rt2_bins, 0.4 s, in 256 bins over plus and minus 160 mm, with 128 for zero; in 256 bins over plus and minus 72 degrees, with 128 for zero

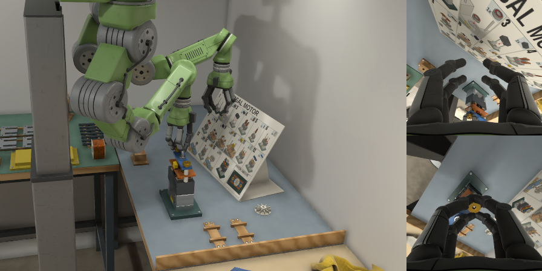R 283 16 989, -1 0 -100, 71 71 -1, 0, tips 19 -4 146, 18 3 145, -18 5 146, -18 -2 145. L 475 201 1040, 0 0 -100, 73 -68 0, 30, tips 19 23 147, 18 -23 147, -18 -23 147, -18 23 147. Base. Camera -103 -1388 1703, 29 86 -42, 96 -29 7

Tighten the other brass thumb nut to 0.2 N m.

0 128 128 129 128 128 72 235 129 112 133 128 151 137 128 151 137 128 105 137 128 128 128 128 128 128 195 128 128 128 128 128 128 128 128 128 128 128 128 128 128 128
